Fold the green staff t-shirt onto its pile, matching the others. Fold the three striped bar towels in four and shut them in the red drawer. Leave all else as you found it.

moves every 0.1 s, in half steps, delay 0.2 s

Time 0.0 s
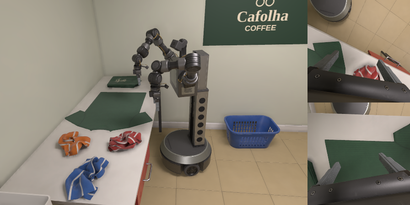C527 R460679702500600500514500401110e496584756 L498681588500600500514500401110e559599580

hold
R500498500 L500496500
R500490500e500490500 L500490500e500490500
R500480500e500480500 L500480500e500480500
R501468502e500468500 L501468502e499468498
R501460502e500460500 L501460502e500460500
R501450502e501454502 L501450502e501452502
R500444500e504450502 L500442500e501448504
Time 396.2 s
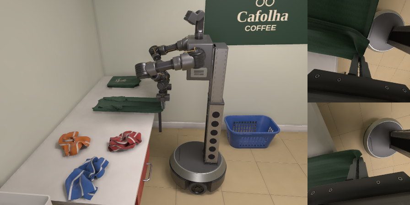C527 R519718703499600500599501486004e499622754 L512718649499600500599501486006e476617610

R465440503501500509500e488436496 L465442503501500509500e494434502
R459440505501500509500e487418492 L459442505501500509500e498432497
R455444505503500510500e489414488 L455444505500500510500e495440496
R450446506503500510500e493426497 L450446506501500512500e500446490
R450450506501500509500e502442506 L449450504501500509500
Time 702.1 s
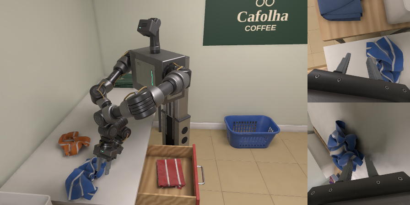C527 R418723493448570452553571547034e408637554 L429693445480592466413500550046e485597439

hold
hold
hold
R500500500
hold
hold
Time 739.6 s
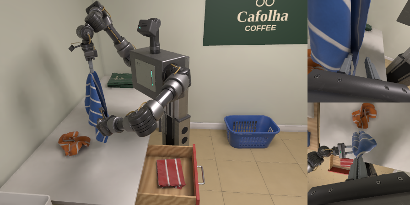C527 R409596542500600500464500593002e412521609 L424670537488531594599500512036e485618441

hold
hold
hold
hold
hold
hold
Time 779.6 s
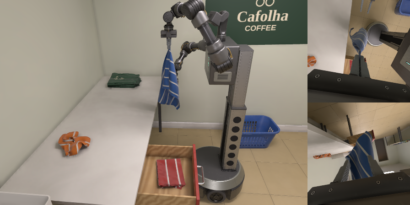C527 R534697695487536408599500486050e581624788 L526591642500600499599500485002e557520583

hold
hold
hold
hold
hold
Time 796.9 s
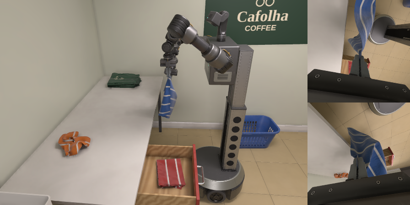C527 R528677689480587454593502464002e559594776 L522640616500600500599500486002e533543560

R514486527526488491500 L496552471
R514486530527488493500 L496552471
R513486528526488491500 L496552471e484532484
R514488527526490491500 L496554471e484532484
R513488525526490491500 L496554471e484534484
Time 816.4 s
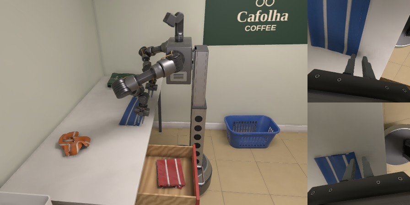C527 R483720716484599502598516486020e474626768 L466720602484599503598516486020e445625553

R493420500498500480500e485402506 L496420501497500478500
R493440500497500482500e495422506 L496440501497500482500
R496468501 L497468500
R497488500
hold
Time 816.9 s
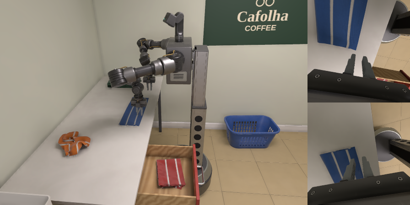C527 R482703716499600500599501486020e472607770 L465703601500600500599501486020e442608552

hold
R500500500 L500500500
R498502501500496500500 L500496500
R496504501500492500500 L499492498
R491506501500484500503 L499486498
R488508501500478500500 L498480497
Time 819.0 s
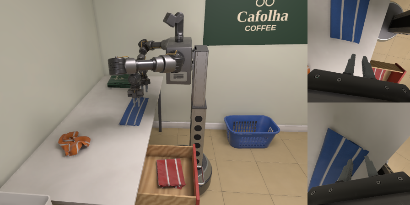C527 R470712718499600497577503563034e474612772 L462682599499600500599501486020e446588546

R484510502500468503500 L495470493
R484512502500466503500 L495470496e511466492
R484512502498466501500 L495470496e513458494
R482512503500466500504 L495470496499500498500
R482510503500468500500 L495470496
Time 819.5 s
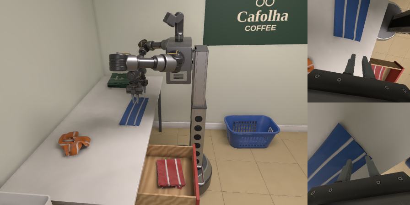C527 R466715718498600496556505583038e474613772 L460675597499600500599501486020e448580543

R483512500498468501500 L495472496
R483512500500468503500 L494472495
R484512502500468503503 L495472496
R485510503498472501500e494496492 L495474496
R488508501498476501500e494496492 L498478497
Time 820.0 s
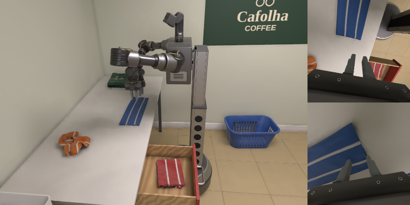C527 R461718718499600495527505596045e474614771 L459667596500600500599500486020e451574541

R490504500500482500500 L498484497
R496504501500490500500 L499492498
R498502501500496500500
hold
hold
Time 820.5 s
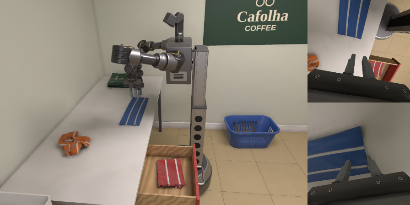C527 R459720718500600494514506599045e473614770 L458664596500600500599500486020e453572540

hold
R502510506
R503522510500500503500
R501532509
R501532504 L500498500
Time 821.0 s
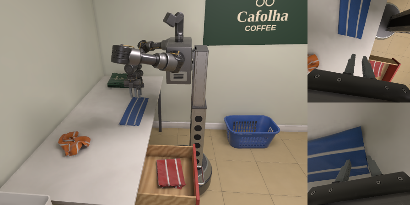C527 R459722719499600494514506599045e474615771 L458664596500600500599500486020e453572540

R500526500
R500518500
R500510497
R500506497500502500496
R499504498
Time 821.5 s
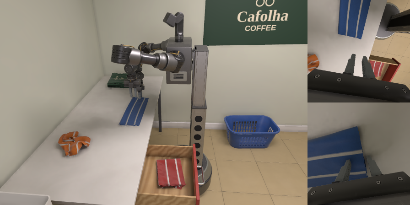C527 R459728720499600494514506599045e474620770 L458663596500600500599500486020e453572540

R499502496500500500492
R498502494
R499502491497500500495
R499502491
R500502493496500501494
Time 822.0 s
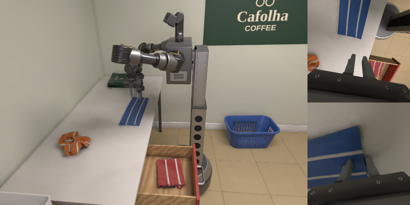C527 R459728719499600494514506599032e474620769 L458663596500600500599500486020e453572540

R499502491
R499502491498500501495
R499502488
R499502491497500500494
R500502493
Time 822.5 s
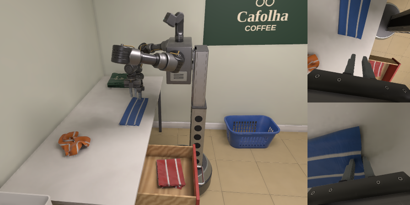C527 R459728718498600493514507599023e473620769 L458663596500600500599500486020e453572540

R499504496497500500495
R501504494
R502504496498502501495
R502504496
R502506496500500500496
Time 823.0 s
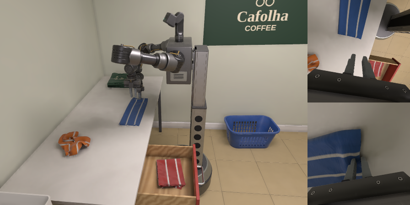C527 R458728716498600491514509599012e474620769 L458663596500600500599500486020e453572540

R501506494
R502508496499500498500 L500500503
R502508496
R502508496
hold
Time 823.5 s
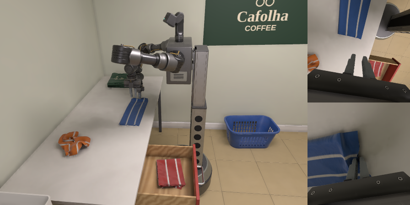C527 R458727715498599490515510598008e473621769 L458663596500600500599500486020e453572540

R500508497 L499500498
hold
hold
hold
hold
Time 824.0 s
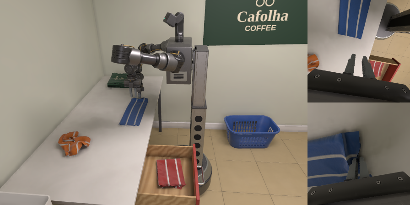C527 R458727714498599490515510598007e473621768 L458663596500600500599500486020e453572540

R502502499
R501496494
R500488490503498500500
R500480486504498499500
R498474484504500499495
R498470484504500499500
R500472486504500499500
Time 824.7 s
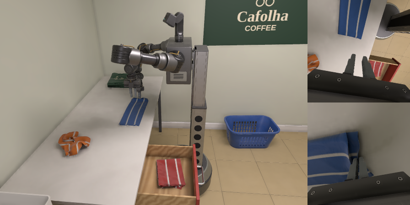C527 R458724712498600492514508599003e471619766 L458663596500600500599500486020e453572540

R498476487
R499482491
R500488493502500499500
R499494496
hold
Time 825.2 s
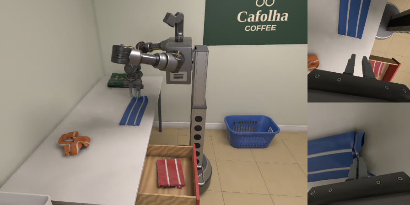C527 R457719709499600494514506599002e468615763 L458663596500600500599500486020e453572540

hold
hold
R500500500
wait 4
R501500502
R502500503 B500500501
L502500499 B500500503
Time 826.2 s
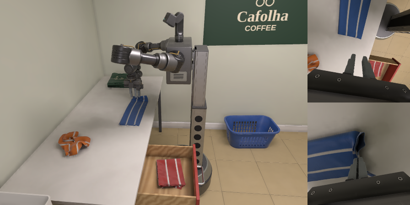C527 R457718708499600495514505599002e468615762 L458663596500600500599500486020e453572540

R502500503500502500500 L502500496 B500500505
Re498494497 L504500492500498500500 B500500507
R503498505 L504500492 B500500508
R505498507500502500500 L504500495e506482498 B499500510
R505500511500504500500 L504500495e510462507 B499500511
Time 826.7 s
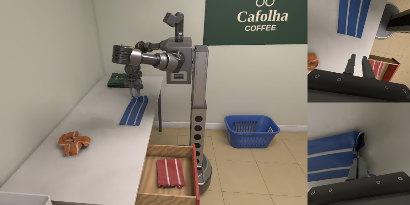C527 R457718708499600495514505599002e466614761 L459663593500600500599500488020e456572537

R506500513500504500500 L503498498500498500500e513448515 B500500512
R509500516500504500500 L503498498e514450517 B500500513
R510500517500504500500 L502500496e514452520 B500500515
R510500517500506500500 L503500493e513450522 B499500517
R511498519500506500500 L503500493500498500500e513448528 B499500518
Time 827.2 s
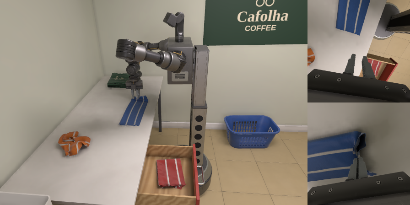C527 R456718706499600495512505599002e463614760 L463664588500600500600500494020e464561536

R513500522500506500500 L504500495e511452529 B499500519
R516500526500506500500 Le509462526 B500500519
R514500527500508500500 L496490515505502504500e510464525 B500500520
R514500527500508500500 L484478543511508509500e509464530 B499500521
R515500528500508500500 L479472554511512512500e507462534 B499500523
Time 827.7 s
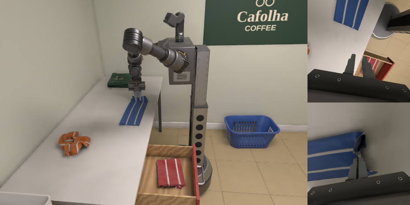C527 R455718705499600495511505599002e459614759 L468663581500600501600500501020e474550537

R518500532500508500500 L480472534503514510500 B499500524
R518500532500508500500 L482478513497510510500e507472527 B500500524
R516500533500510500500 L486486500496506508500 B499500524
R519500533500510500500 L490490500496504505500 B499500524
R520500535500510500500 L490490500496504505500 B499500525
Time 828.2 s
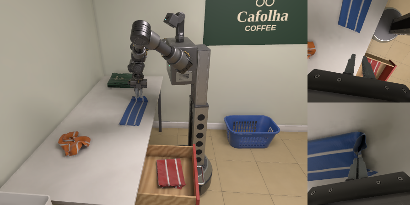C527 R455718704499600495510505599002e454614758 L469657581491600503600509501020e485542537

R520500535500510500500 L488486501495506506500 B500500526
R520500535500510500500 L488486501495506506500e502482520 B500500526
R518500536500510500500 L491490501496504505500 B499500526
R519500538500510500500 B499500526
R521500537500510500500 B499500526
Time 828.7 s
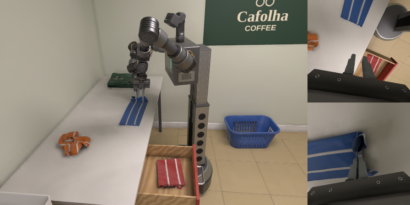C527 R455718704499600495510505599002e450614758 L473655574487599499599513505020e497539535

R521500537500510500500 B499500526
R518500536500510500500 L504504499500498497500 B499500525
R519500538500510500500 B500500525
R519500538500510500500 L506506501503498498500 B500500525
R518500536500510500500 L507508500505496497500 B499500524
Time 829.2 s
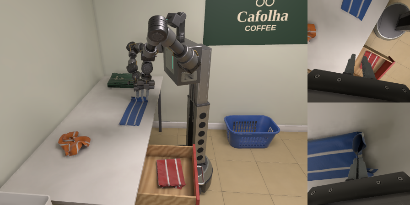C527 R455718703499600495510506599002e446614758 L482655565487599497598513515020e507539530

R520500535500510500500 L510512500505496497500 B499500523
R522498534500510500500 L513514501507494495500 B499500522
R519500533500510500500 L514514502507494495500 B499500522
R517500534500510500500 L511512502507494495500e504520478 B499500522
R518500532500508500500e520492528 L514512502505494494500 B500500520
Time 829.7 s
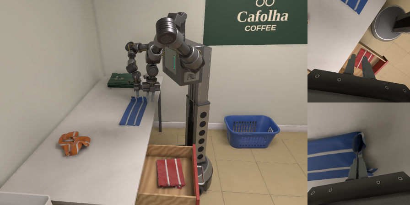C527 R455718704499600494510506599002e444614758 L492658560491600501596509528020e518542522

R516500530500508500500e520494528 L523520488503490490500e505530469 B500500519
R514500530500508500500 L539530465497488485500 B500500518
R515500528500508500500 L540528459495488486500e508544460 B499500517
R516500526500506500500 L521514475e509544461 B499500515
R515500524500506500500 L502502496499500498500e506546464 B499500514
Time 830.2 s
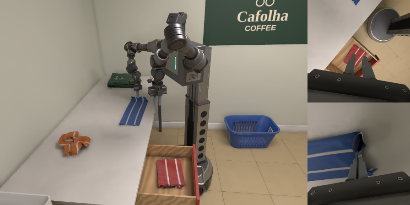C527 R455718704499600494511506599002e442613758 L504663552498600501591501541020e529550513

R512500523500506500500 L495498503e502546472 B500500513
R509500523500506500500 L493500505e500546473 B500500512
R510502520500506500500 L495502503e500548476 B500500510
R510500517500506500500 L494500502500502500500e499546478 B500500508
R510498515 L497500502e497540482 B500500507
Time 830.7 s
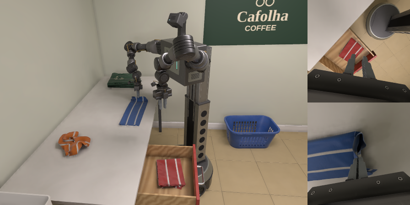C527 R455718705499600494511506599002e442612759 L509663548500600500589500546020e537561504

R509498513500504500500 L495500503e496532488 B500500506
R505500511 L495500503e494524495 B500500504
R504502509 L495500503500502500500
R503500508500502500500 L494500502e493512500
L495500503500502500500e495514496
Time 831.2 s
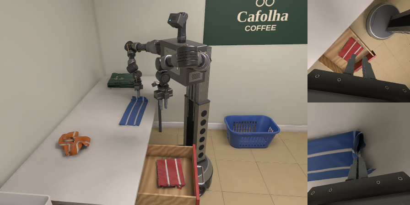C527 R456718706499600495512506599002e443612760 L510663548500600500588500547020e538569500

R502500503 L497500502e495516496
R501500502
hold
hold
hold
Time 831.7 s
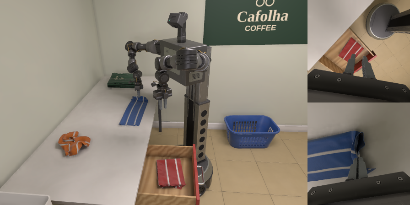C527 R457718708499600495513505599002e444612761 L509664548500600500589500546020e537571500

hold
R500490493
R498480484502500499500
R496468473504500499500e477500477
R496462466e474504464
R495458462506502498500e465502454
R493456459506502498500
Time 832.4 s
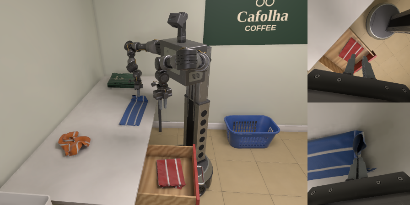C527 R456714704499600496513504599002e441612757 L509663549500600500589500546020e537571500

R493456456507500500500
R494460453507500500500
R494464450506500498500e452466412
R492466451506500498500
R491470450506500498500
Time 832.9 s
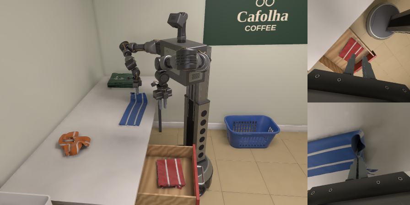C527 R455703693500600501514499599002e429607740 L509664549500600500589500546020e537571500

R492472447506500498500
R492474444506500498500
R491474443507500500500
R491476443507500500500
R490478441507500500500
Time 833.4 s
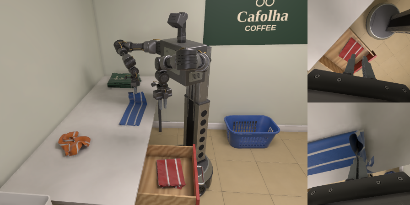C527 R452695679501600507514493599002e422600719 L509664549500600500589500546020e537571500

R491482440506500498500e493462414
R490486438506500498500e496456412
R490490441506500498500
R490494441506500498500
R491500440507500500500
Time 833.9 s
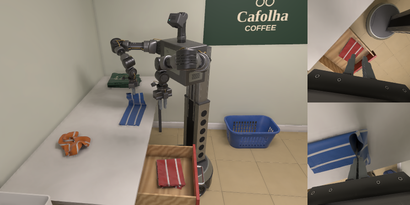C527 R450691664502599513514487598002e420592698 L509664548500600500589500546020e537571500

R490502441507500500500
R490506438507500500500
R490506438506500498500
R490510438507500500500
R490510438506500501500
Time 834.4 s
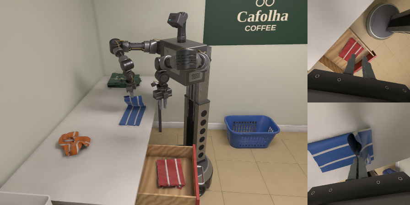C527 R448692650503598518514481597002e421592681 L509664548500600500589500546020e537571500

R491514440506500501500e519502430
R493514441506500498500e522494431
R491514443506500498500
R492516444507500500500
R492524447507500500500
